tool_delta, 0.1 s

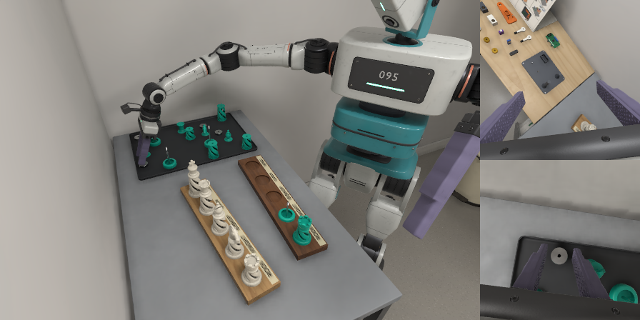R -384 660 863, -35 93 -14, -38 0 92, 45. L 257 286 199, -42 82 -38, -91 -40 14, 128. Camera 1506, -1 62 79, 100 1 0

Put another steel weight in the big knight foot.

R493501518500500500500 L500500500
